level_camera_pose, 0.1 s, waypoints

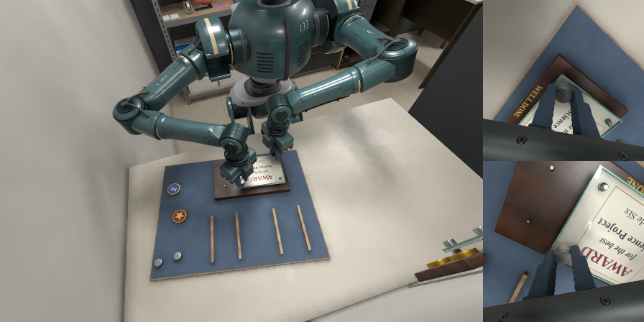R -50 616 368, 0 100 0, 67 0 74, 20. L 69 616 470, 0 100 0, 52 0 -85, 21. Base. Camera 685, -7 81 59, 100 8 0
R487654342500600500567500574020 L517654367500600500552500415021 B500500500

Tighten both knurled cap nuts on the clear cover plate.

R487654342500600500599500515000 L517654368500600500536500407000
